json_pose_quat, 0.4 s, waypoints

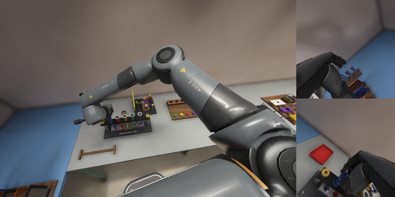R 513 114 186, 3 -2 -100, 99 -15 4, 16, tips 16 31 122, 25 63 124, 6 64 123, -14 43 57. L 343 602 358, 0 1 -100, -23 -97 -1, 96, tips 17 13 122, 29 -106 123, 6 -107 125, -18 -107 121. Base. Head -17 48. Camera 121 -24 722, 64 -20 -74, -30 -95 0
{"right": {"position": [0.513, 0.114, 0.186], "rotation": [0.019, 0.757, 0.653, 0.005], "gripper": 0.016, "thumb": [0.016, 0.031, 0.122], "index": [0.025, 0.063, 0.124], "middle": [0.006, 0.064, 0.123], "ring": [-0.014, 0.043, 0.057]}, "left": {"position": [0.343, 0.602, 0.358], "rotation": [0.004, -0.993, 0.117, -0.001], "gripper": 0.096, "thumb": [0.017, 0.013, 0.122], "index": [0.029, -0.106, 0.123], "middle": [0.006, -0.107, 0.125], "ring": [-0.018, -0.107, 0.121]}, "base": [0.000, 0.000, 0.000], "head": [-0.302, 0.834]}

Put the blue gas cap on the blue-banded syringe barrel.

{"right": {"position": [0.512, 0.113, 0.183], "rotation": [0.017, 0.756, 0.654, -0.002], "gripper": 0.001, "thumb": [0.019, 0.058, 0.111], "index": [0.024, 0.050, 0.119], "middle": [0.006, 0.050, 0.117], "ring": [-0.013, 0.043, 0.057]}, "left": {"position": [0.346, 0.603, 0.356], "rotation": [0.003, -0.993, 0.117, 0.001]}}
